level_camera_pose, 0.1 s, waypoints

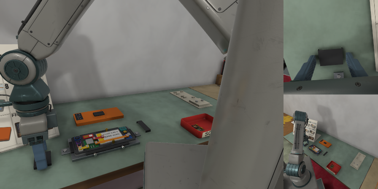R -235 305 364, 1 100 1, -46 0 89, 62. Base. Camera 325, 2 34 94, 100 -5 0
R441576341501600501454500589062 B500500500

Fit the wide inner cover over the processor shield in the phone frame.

R441577341501600501454500589062
